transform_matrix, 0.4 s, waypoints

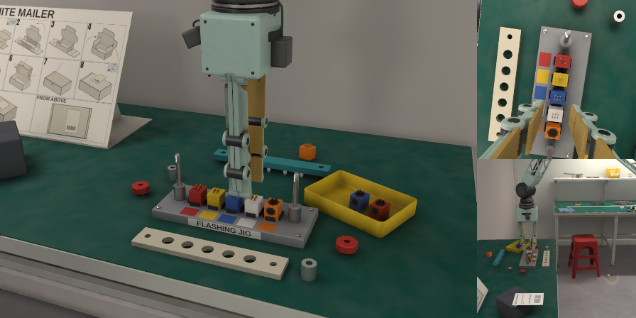R 737 -419 81, 0 0 -100, 100 0 0, 42. Camera 108 -652 416, 84 33 -42, 36 -93 -1
matrix: -0.002 1.000 0.002 0.737 1.000 0.002 -0.004 -0.419 -0.004 0.002 -1.000 0.081; gripper: 0.042

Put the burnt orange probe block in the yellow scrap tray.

matrix: -0.002 1.000 -0.001 0.737 1.000 0.002 0.001 -0.462 0.001 -0.001 -1.000 0.055
